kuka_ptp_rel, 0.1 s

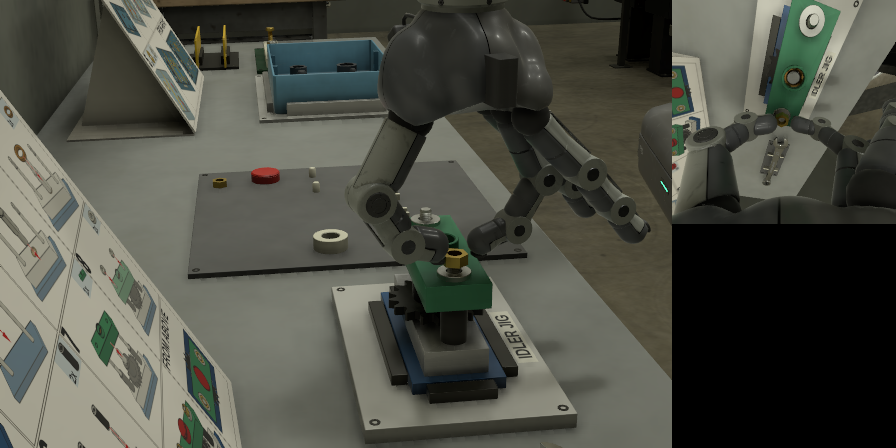R joints -9 19 47 112 -35 65 -159, 367 360 971, 0 0 -100, -90 -43 0, 16, tips 0 -21 158, 30 124 157, 0 19 160, -30 125 157. Torso joints 695. Camera 372 994 1231, 12 -93 -35, -99 -12 -2

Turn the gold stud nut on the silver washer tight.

PTP_REL {A1 -0.05, A2 -0.06, A3 0.01, A4 0.07, A5 0.03, A6 -0.04, A7 0.09}
GRIP(12.3)
SET_thumb({thumb_x 0.0, thumb_y 3.6, thumb_z -0.1})
SET_middle({middle_x 0.0, middle_y -3.1, middle_z 0.1})
